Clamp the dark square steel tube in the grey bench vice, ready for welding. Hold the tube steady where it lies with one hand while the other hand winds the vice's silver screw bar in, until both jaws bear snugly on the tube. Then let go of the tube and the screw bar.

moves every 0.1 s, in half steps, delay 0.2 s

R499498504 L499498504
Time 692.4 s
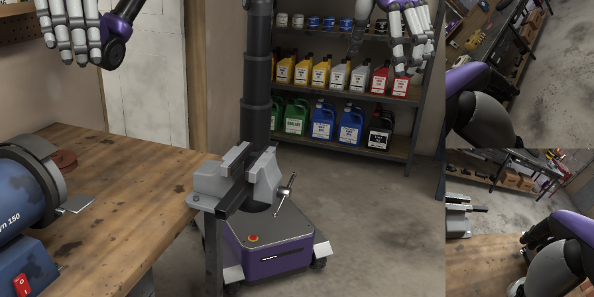C526 R418552499500600500535500406168t526482716i537682718m507683719r478684713l451681680e398575597 L599566521500600500465500594168t526519716i537318718m507317719r478316713l451319680e682523625

hold
Ri501500500m501500500r500482502l500496502
Ri503500500m502500500r501428488l503461511
Ri504500500m503500500r503398448l510407492
Rm503500500r504414407l513395443
Rr503462421l509434421
Rr502493459l502483439
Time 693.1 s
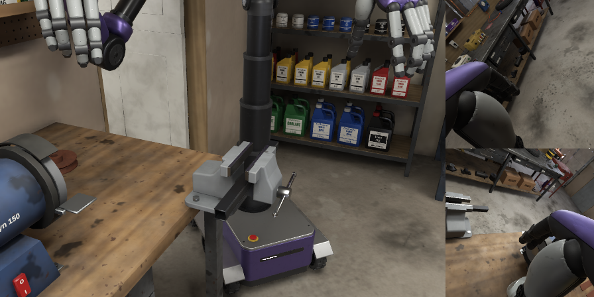C526 R418552499500600500535501406168t526482716i540682718m510683719r479589679l457607684e398575597 L599566521500600500465500594168t526519716i537318718m507317719r478316713l451319680e682523625

Rl500501477
Rr501500497l500503492
Rr500501498l501502495 Lt512493502i501494498m500498500
Rl501500497 Lt564454501i503474488m500484498r499493498l499499499
Rl501500498 Lt600402477i507449470m500460492r498479493l495492495
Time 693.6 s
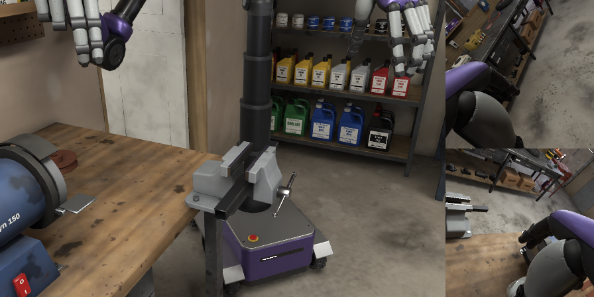C526 R418552499500600500535500406168t526481716i541682718m511683719r483570617l462568607e398575597 L599566521500600500465500594168t527518716i537317718m507317719r478316713l451319680e682523625

Lt586360441i508442458m500440479r494449474l489482488
Lt515352418i506461468m501438465r493449471l482468473
Lt468395437i503483482m501466477r494459470l484473474
Lt468451469i502493492m501482484r497481483l491485484
L499498504t480485492i501493492m500491491r499490489l496493491
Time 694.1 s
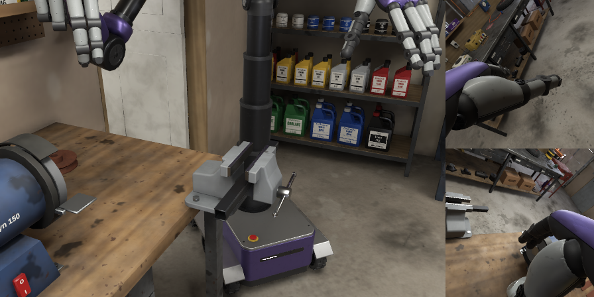C526 R418552499500600500535500406168t526481716i541682718m511683719r483571616l463568605e398575597 L599566521500600500465500594072t628349649i545258681m507244691r471261685l437298664e682523625

Lt492496499r499496495l498494492
Li496510510m500497496
Li495510510
Li496510510
Li500511509
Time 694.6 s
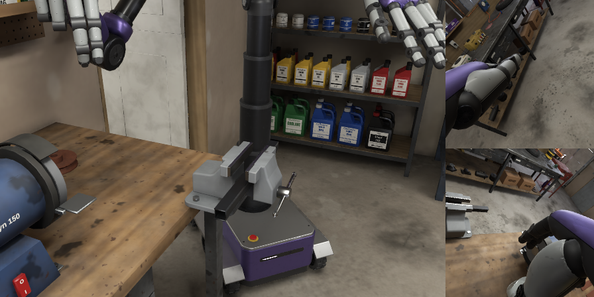C526 R418552499500600500535500406168t526481716i541682718m511683719r483571616l463568605e398575597 L599566521500600500465500594046t598319631i544261684m508232679r469246670l432290656e682523625

Li501512509
Li501512509
Li500512508
Li499513508
Li499513507
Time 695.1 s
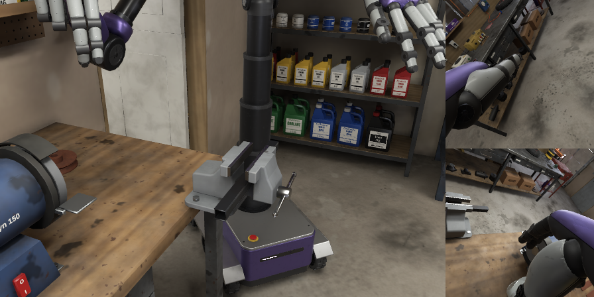C526 R418552499500600500535500406168t526481716i541682718m511683719r483571616l463568605e398575597 L599566521500600500465500594037t598318631i542279698m508232678r469246670l432290656e682523625

Li499513507
Li499513506
Li499513506
Li499514505
Li499514505
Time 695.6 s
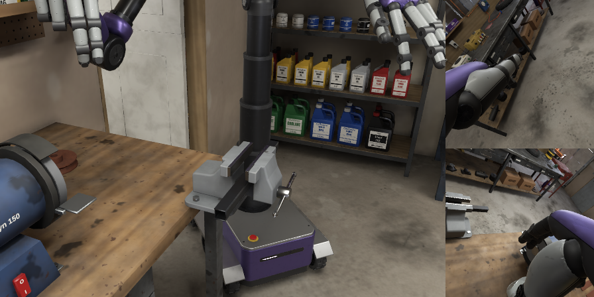C526 R418552499500600500535500406168t526481716i541682718m511683719r483571616l463568605e398575597 L599566521500600500465500594026t597318631i541301710m508232678r469246670l432290656e682523625

Li499514504
L497496505i499514504
Li499514503
Li499514503
Li499514502
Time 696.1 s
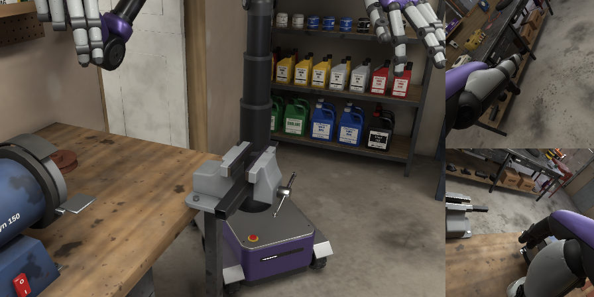C526 R418552499500600500535500406168t526481716i541682718m511683719r483571616l463568605e398575597 L599566521500600500465500594015t597318631i539324717m508232678r469246670l432290655e682523625

Li499514502
R502498502t500505501i501492501m500495500 L498498500i499514501
R513498496498496500500t500512502i501485501m500488500e487486495 L495496493499498506500i499514501
R531498490498494502500t500512501i500486500m500488500e467476500 L491496484500496512500i500514500
R550500485498490502500t500513500i500489500m500488500e455466499 L485496473500496518500i500514500
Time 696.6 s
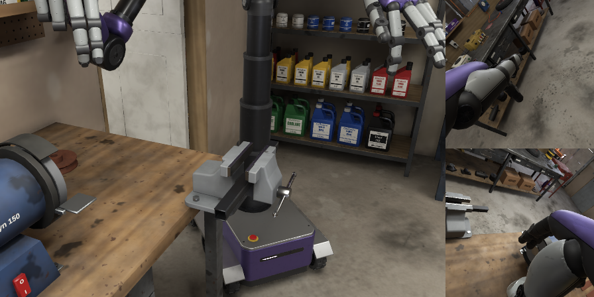C526 R418552499500600500535500406167t526484717i541676719m511680719r483571616l463568605e397574597 L599566521500600500465500594003t597318631i538347721m508232678r469246670l432290655e681523625

R567500483496486501500t500510500i500488500m500488500e450460496 L481496462499494524500i500514499
R581502481496482501500t500512500i500487500m500488500e444450493 L475496450498492530500i499513499
R593500482494482499500t500512500i500488500m500488500e443440491 L470498447496490532500i499509499
R496496501498502500500t500511500i500488500m500488500 L502498509498500498500
Rt500511500i500488500m500488500
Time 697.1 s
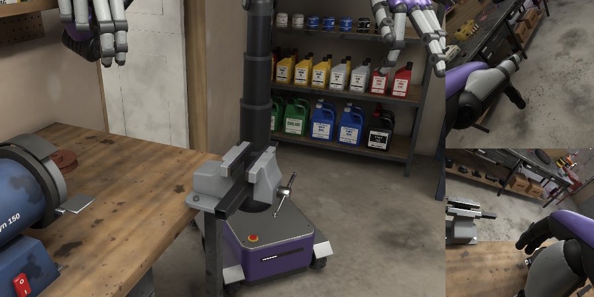C526 R431553495494600500544503410125t526505718i542654719m511659719r483571616l463568605e385566598 L593566510479598502461490592000t597318631i537369720m508232678r469246670l432290655e677528624

Rt500510500i500489500m500488500
Rt500510500i500495500m500489500
Rt500508500i500497500m500495500
Rt500503500m500496500
Rt500503500
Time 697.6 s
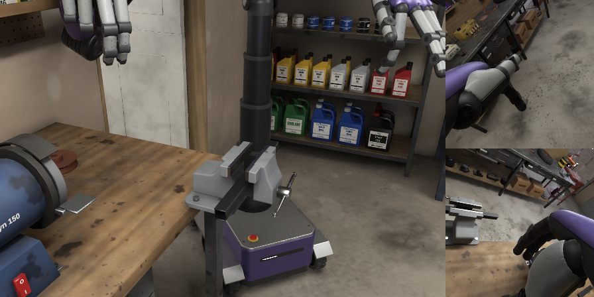C526 R432553495495600500544502410092t526522718i541639719m511641719r483571616l463568605e385566598 L594566512482598500461493592000t597318631i537372720m508232678r469246670l432290655e679527625

Ri500498500m500497500r500500499l500500499
R523504507493498496500t500502500i500497500m500497500r499500500l500500499 L498496500500500502500
R560520514480498490500t500510500i500489500m500489500l501500500 L494498491501498506500
R591528522472498488500t500512500i500488500m500488500l501500500 L488498479502496513500
R606526523471496490500t500511500i500489500m500489500 L484496468498494520500
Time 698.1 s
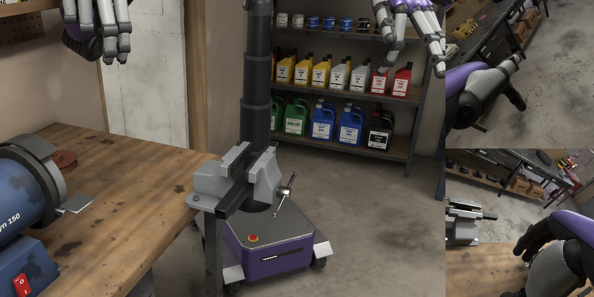C526 R435554495498600496545498411084t526526718i541636719m511636719r482570615l463568604e388572602 L593565512481598501462492592000t597318631i537372720m508232678r469246670l432290655e678527625

R608518519477490493500t500503500 L480496457497492526500
R609518516484486497500t500503500e554536505 L473500450496492530500
R606514511490482500500t500503500e552522486 L468500447496490532500
R606510509491480502500t500507499i500496499m500496499r500500498l500500499e546510472 L468500447494488531500
R604504508493478505500t501515497i499492499m500492498r500500495l500500495e542500462 L467498449494488529500
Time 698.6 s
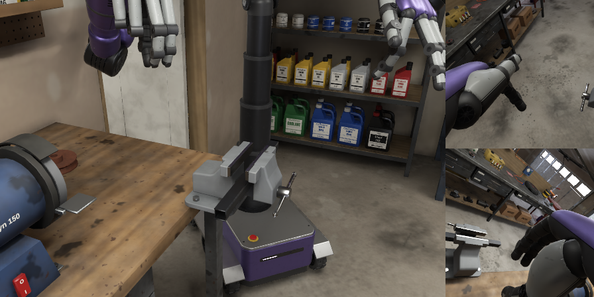C526 R463560498504597475550477417059t527538718i541623719m511624719r482570616l463568604e400586611 L586565500461592502460481590000t597318631i537372720m508232678r469246670l432290655e672532623

R602502510495476507500t500501500i500501500m501500500r501500500l500500501e543496456 L465500450494488529500
R595500505497476505500r500500502l501500502e545490450 L463498450492488529500
R591500504499476506500m500505501e545486446 L461502451492488529500
R589498505499476506500e548484444 L460502455494488529500
R585496505501476506500t500499500e550482445 L458502457495488527500
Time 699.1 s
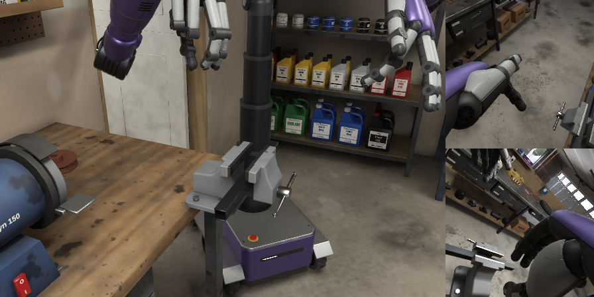C526 R490562498500596471567479429053t526543717i541622719m511622719r483570615l463568604e408583600 L576564485437578498461471587000t597318631i537372720m508232678r469246670l432290655e663537622

R579494503501476506500e552480445 L455500458493486525500
R573494502503478505500 L449502461495486526500
R567494503505480505500 L445502469495488526500e455510489
R563494502505480505500 L444502475495488526500e474494489
R561494502504482503500 L444502483495488524500e484490491
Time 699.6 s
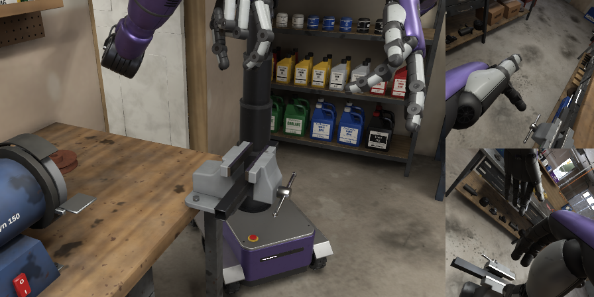C526 R511561499496596474581488443055t526541718i541623719m511623719r482570615l463569604e420577586 L563564473420560493464462585000t597318631i537372720m508232678r469246670l432290655e653541620

R555492501504484503500 L449498492496490522500e483492493
R546492503505486503500 L453498501496492518500e485494493
R538492502505488503500 L460498506497492516500e487500495
R533496500506490501500 L471500511498494512500e484506499
R524496501504494501500 L479500512498496508500
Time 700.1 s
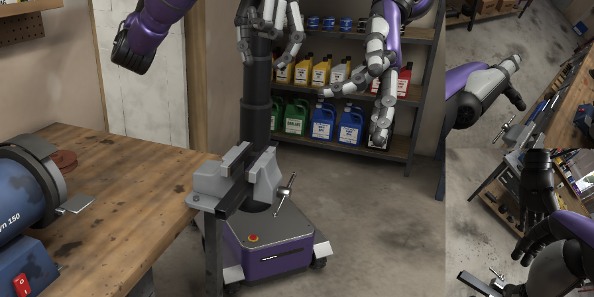C526 R526560499492597478589497455055t526541718i541623719m511623719r482570615l463569604e431571576 L548564469410543487467457584000t597318631i537372720m508232678r469246670l432290655e653541620

R514494503502496498500 L486496509499498506500
R504496503500498498500
L497498505
hold
hold
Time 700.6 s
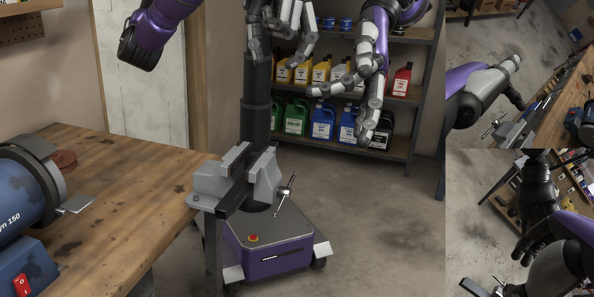C526 R530560499492598481591500459055t526541718i541623719m511623719r482570615l463569604e434569573 L544564470409537484467456584000t597318631i537372720m508232678r469246670l432290655e653544622

R499496504
hold
R499496506 L499496504
R499496506
hold
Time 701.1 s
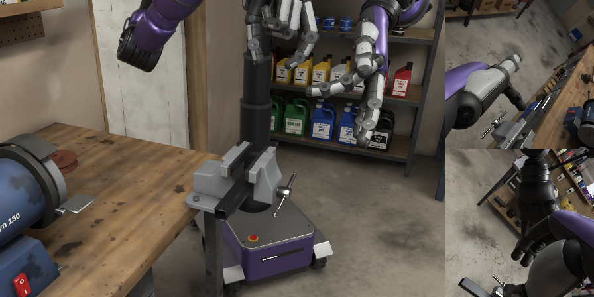C526 R530560499492598481591499459055t526541718i541623719m511623719r482570615l463569604e434569574 L544564470408537484468455583000t597318631i537372720m508232678r469246670l432290655e653544622

hold
hold
R500500502 L499500504e474500489
R499510504e498500487 L499510504e465518491
R499522504e491508486 L497524505e458536494
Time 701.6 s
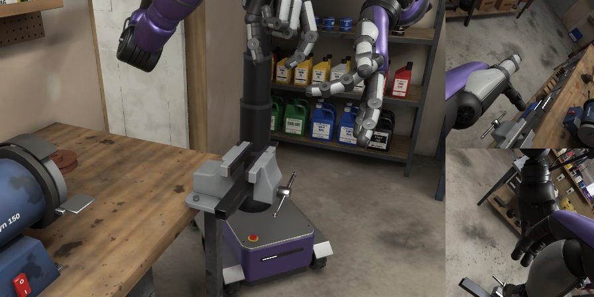C526 R530560499492598481591499459055t526541718i541623719m511623719r482570615l463569604e434569574 L544564470409537484468456584000t597318631i537372720m508232678r469246670l432290655e653544622

R498532502e488518487 L495534505e456548495
R498540502e490526490 L497544504e456554495
R500550502e489532494 L499552504e456556497
R500546502e493532495 L497546504e462550495
R499544504e497534493 L497542504e467544493
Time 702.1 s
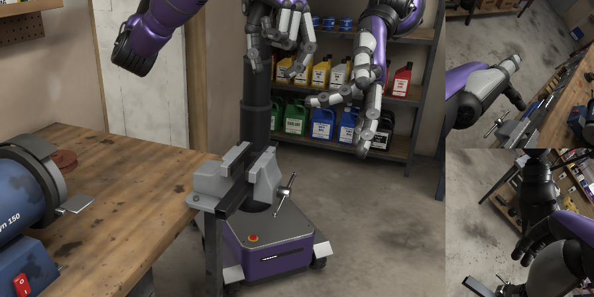C526 R530569499492598481591500459055t526541718i541623719m511623719r482570615l463569604e428575572 L544572470409538485467456583000t597318631i537372720m508232678r469246670l432290655e646559623

R497534504e502532492 L499536504e471538490
R499536504e504532493 L499538506e473536491
R500534502e504532491 L497536504e474534489
R500540502e504534491 L498538502500500500500e474534489
R500542502e504536491 L500542502e474536489
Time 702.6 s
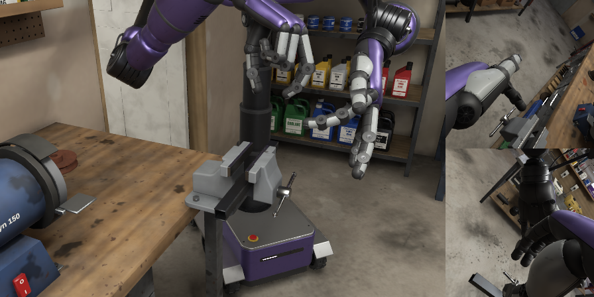C526 R530580499492598481591500459055t526541718i541623719m511623719r482570615l463569604e425584572 L544584470409537485468455584000t597318631i537372720m508232678r469246670l432290655e642574624

R499540504e504536491 L499540504e476536489
R499538504e504534491 L499538504e478536489
R499538504e504534491 L497538504e476536489
R498540502e504536491 L497540504e476536489
R500540502e504536491 L497542504e475538491
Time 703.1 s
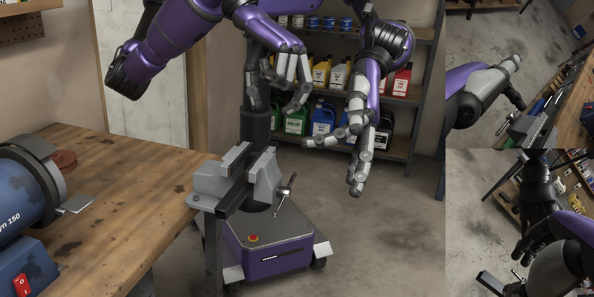C526 R530592499492598481591500459055t526541718i541623719m511623719r482570615l463569604e422593570 L544595470409537485468455583000t597318631i537372720m508232678r469246670l432290655e639587624

R500540502e504536491 L500540502e477538491
R500538502e504534491 L499538504e478536489
R500538502e504532491 L499536504e478534489
R499536504e502532490 L497534504e476534489
R499532504e502530488 L497532504e476534489
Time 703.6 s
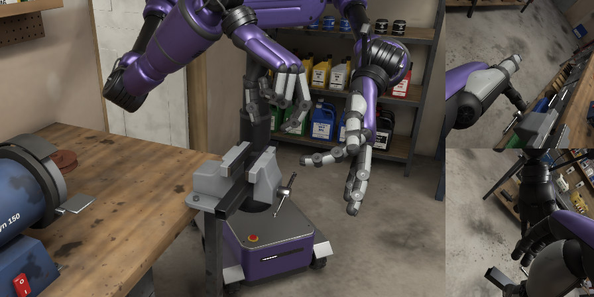C526 R530603499492598481591500459055t526541718i541623719m511623719r482570615l463569604e420603569 L544607470409537485468455583000t597318631i537372720m508232678r469246670l432290655e635601625

R500524502e505526485 L499524504e476532487
R500512502e505512487 L500512502e476518487
Re504500491 Le478498489
hold
hold
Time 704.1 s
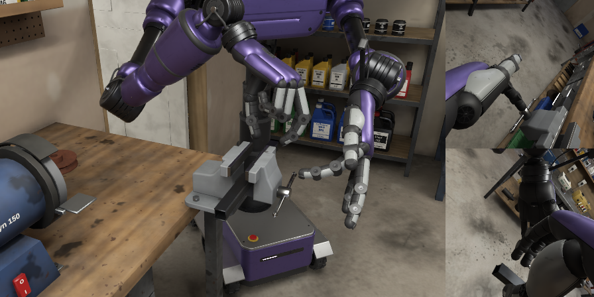C526 R530610499492598481591500459055t526541718i541623719m511623719r482570615l463569604e418607567 L544614470408537484468455583000t597318631i537372720m508232678r469246670l432290655e631611625

hold
hold
R498506500t500505500i500496500m500495500 L497498505
R500512500 L495496507e508484489
R500522500i500496500m500495500 L490498508e514482489
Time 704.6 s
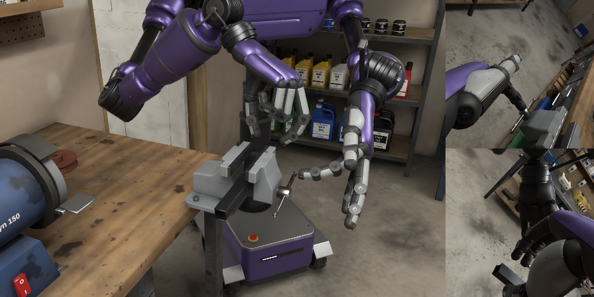C526 R530610499492598481591499459055t526541718i541623719m511623719r482570615l463569604e417607567 L544614470408537485468455583000t597318631i537372720m508232678r469246670l432290655e630611625

R500528500t500504500i500496500m500495500 L490500508e514484491
R500530500i500496500m500495500 L488498510e510484492
R500526502t500504500i500496500m500495500 L487498512500500500500e508484491
R500518502t500504500i500496500m500495500 L489498512e508484491
R499512504500500500500t500504500i500496500m500495500 L489500512e510484492
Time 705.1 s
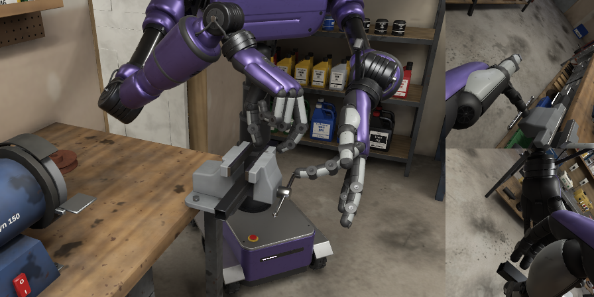C526 R530617498492598481591500459040t527548718i541616719m511614719r482570615l463569604e416610570 L541614472409537484467456583000t597318631i537372720m508232678r469246670l432290655e635610625

R499506504t500504500i500496500m500495500 L487500512e511484494
Rt499504500i500496500m500495500 L487500512e511484494
Rt499504500i500496500m500495500 L491502513500500500500e512486492
Rt500504500i500495500m501500500 L493502513e512486492
Rt500499500i500495500m500501500 L493502513e510484492
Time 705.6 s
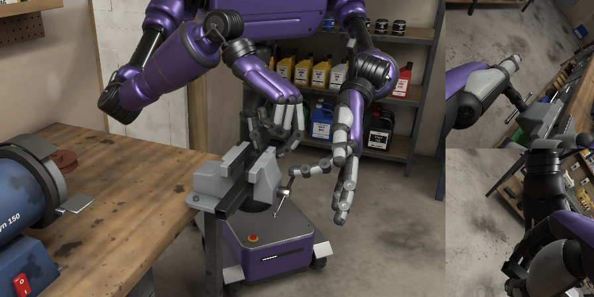C526 R530619498492598481591500459027t526555718i541610719m511607719r482570615l463569604e415611571 L538614474409537483467456583000t597318631i537372720m508232678r469246670l432290655e640610625

Rt500499500i500495500 L492500511e510482490
Rt500501500i500500499m500499500 L494502509500502500500e511480488
Rt501515496i499496498m500494497r500500497l500500498 L498502508e508480489
Rt503527492i498491497m499488495r500500495l501500495 Le502484490
Rt503533489i498486496m499485494r500500495
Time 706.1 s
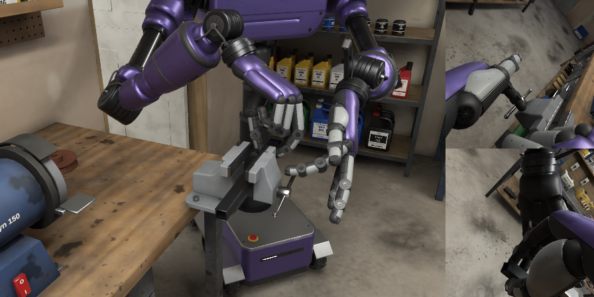C526 R530619499492598481591500459024t526555718i542605719m511606719r482570615l463569604e415611571 L537615476409537483466456583000t597318631i537372720m508232678r469246670l432290655e645608625

Rt503530490i498485495r500500495l502501496
Rt503530490r500501495l501501496
Rr500501495l501501496 L499500504
Rr500501495l500501496 L504512513e511490496
R500498502r500501495l500501496 L506528522e528492503
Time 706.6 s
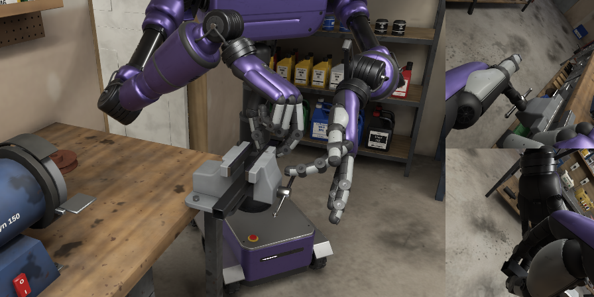C526 R530619498492598481591499459020t527559717i542605719m511605719r483570607l463570597e415611571 L537615476409537483467456583000t597318631i537372720m508232678r469246670l432290655e645607625

L510544522e520506510
Rr499501496l500501496 L506556520e502518513
R497498504 L499574506e482516507
Rr499502497l500502497 L492584488i498498500e469506494
L480578466i497493500e465470469
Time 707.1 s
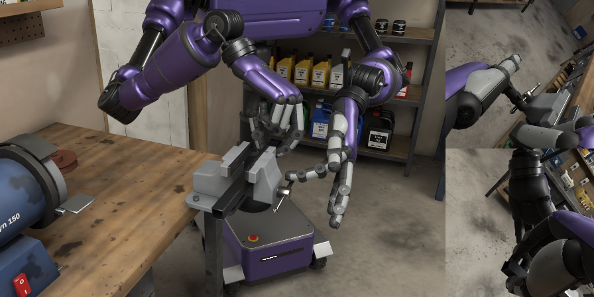C526 R530619499492598481591500459020t527559717i542605719m511605719r483571601l462571591e415611571 L538625480409537483467457584000t597318631i538375719m508232678r469246670l432290655e650611629

Rr500503499 L472564446i497488501e460432443
R498498502 L467534430i498486501e445406428
Rr500502499 L468504424i501486502e423396424
L470466427501494494500i504489502e417386426
R497496504 L470432433i505495501e416376432
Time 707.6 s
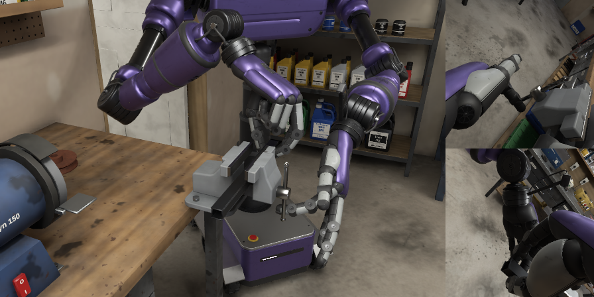C526 R530619499492598481591499459020t527559717i542605719m511605719r483574598l461573589e415611571 L531640468407534487472455585000t597318631i534370719m508232678r469246670l432290655e641597618

R497498504 L481406453i505502500e450378445
L490388480i504509499e492384460
R497498504 L507394516i503514498e539408477
L520408545497496493500i501514498
L531434571i498514498
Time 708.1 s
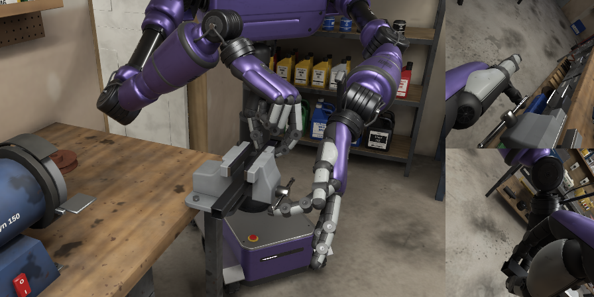C526 R529619499492598481591499459020t527559717i542605719m511605719r483575598l461573589e415611571 L526622456407535485469454583000t597318631i539367720m508232678r469246670l432290655e641569607

R499498504 L535462591i495512498e591512526
R497498505 L537500593e579542534
L534538586i496510498e564560539
L526574562i497504498e534570533
L515600536i498494500e502572523
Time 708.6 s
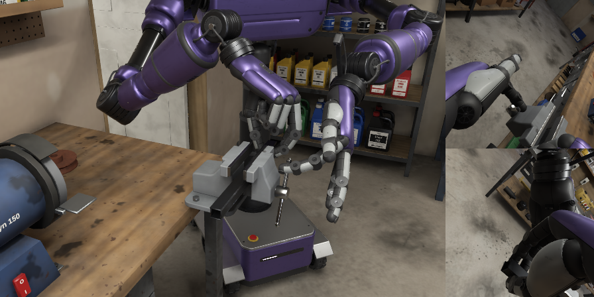C526 R529619499492598481591500459020t527559717i542605719m511605719r483575598l461573589e414611572 L534613475410539482465459584000t597318631i536379719m508232678r469246670l432290655e668566614

R498498502 L501608504i500488502e464564505
L486606479i502486503e429554488
R498498502 L473580450i504486502
R498498502 L465550432i505486502e377512463
L462510423i505486502e365496461
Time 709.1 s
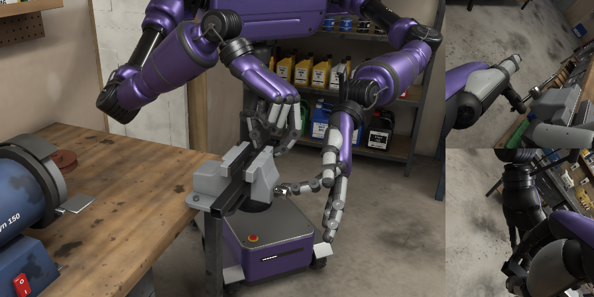C526 R529619499492598481591500459020t527559717i542605719m511605719r483575598l461573589e414611572 L535636477408536485469456584000t597318631i536378718m508232678r469246670l432290655e661579615

R496498501 L461474419i503486502e357480461
L465442428499492494500i500487501e369460464
R497498504 L473414452i497494500
R497496504 L487400483i495503499
L503398517i496514498
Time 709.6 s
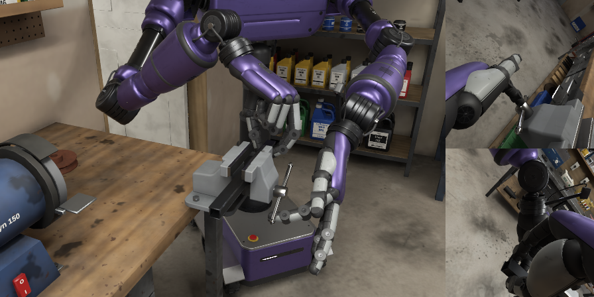C526 R528619499492598481591500459020t527559717i542605719m511605719r483575598l461573589e414611572 L526632458407535488472453584000t597318631i539362720m508232678r469246670l432290655e636573607

R499498504 L517412546
L530434573
R499496506500502502500 L537464591
Rt501530490m499486494 L539500593
R499498504 L534536586
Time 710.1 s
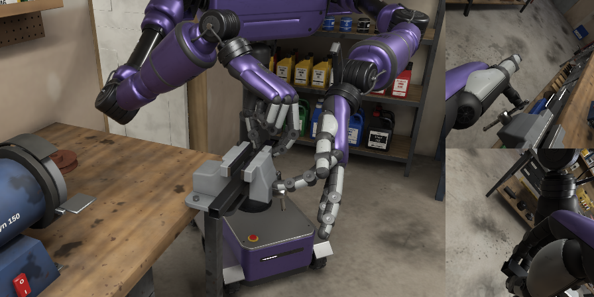C526 R528619499492598481591500459020t527559717i542605719m511605719r483575598l461573589e413611572 L529612466410540483466459585000t597318631i534365720m508232678r469246670l432290655e659559609

R497498504 L528576565
L517600536e504574521
R498498502 L503612505e467564504
R498498502 L486606479e433552489
R496498501 L473586452
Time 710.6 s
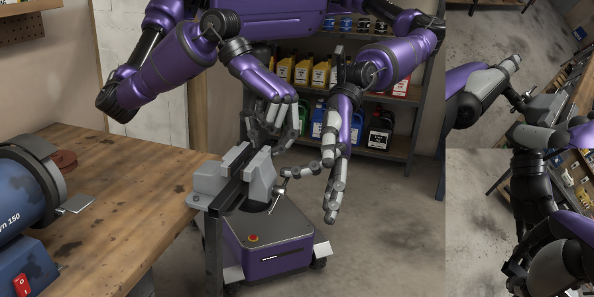C526 R528619500491598481591500459020t526559717i542604719m511605719r483575598l461573589e413611572 L535625481409537482467458584000t597318631i534379718m508232678r469246670l432290655e669572616

L463550429
L461508417
R498498502 L461474419e356486465
R497498504 L465442432e376460467
L473420450e409450474
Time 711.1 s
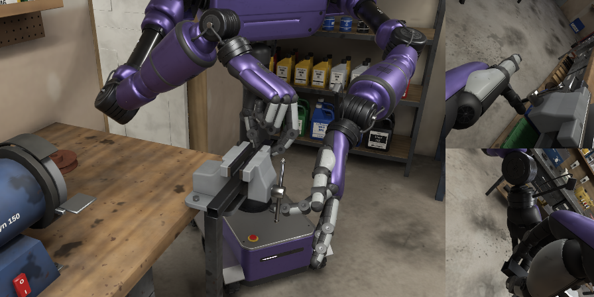C526 R527619500491598481591500458020t526559717i542604719m511605719r483575598l461573589e413611572 L527638465407535488472454585000t597318631i533380717m508232678r469246670l432290655e643577609

L486418477e454454483
R499498504 L496434497
L500462508
hold
L499496506
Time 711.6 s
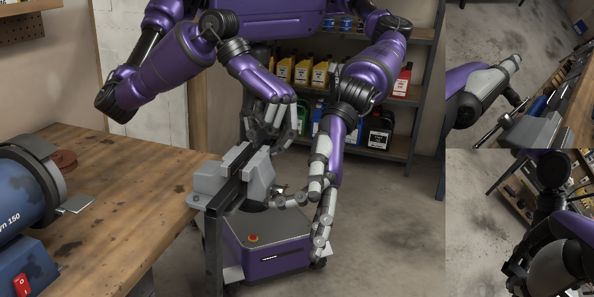C526 R527619500491598481591500458020t526559717i542604719m511605719r483575598l461573589e412611572 L523622456409537485468455583000t597318631i533374719m508232678r469246670l432290655e638564605

hold
hold
hold
R500498502
L501494504
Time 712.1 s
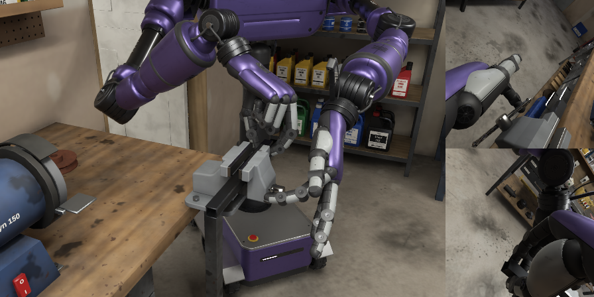C526 R527619500491598481591500458020t526559717i542604719m511605719r483575598l461573589e412611572 L523622456408537484468456584000t597318631i533375718m508232678r469246670l432290655e638565605

hold
hold
hold
L502472519
L510448533
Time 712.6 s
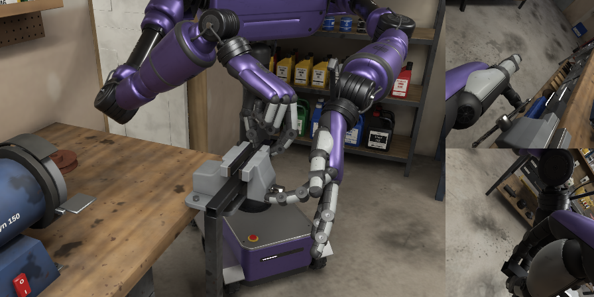C526 R527619500491598481591500458020t526559717i542604719m511605719r483575598l461573589e412611572 L523622456408537484468455584000t597318631i533375718m508232678r469246670l432290655e638565605

L522436553
R497498504 L532440574e581466512
L540470587
R499498504 L541502592
R499498504 L533548580
